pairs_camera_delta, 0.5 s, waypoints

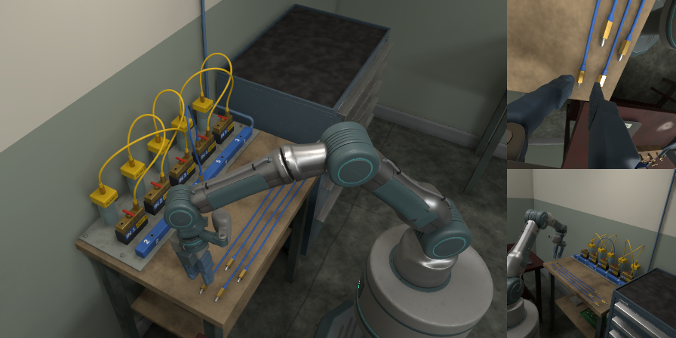R -118 276 1125, 16 78 61, 87 18 -46, 30. Base. Camera 1051, 3 -71 -70

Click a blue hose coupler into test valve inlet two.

position x=+1 y=+25 z=+44 rotation rx=+0.0 ry=-0.8 rz=-1.0 grip=-10 | base forward=+0 left=+0 turn_left=+0.0
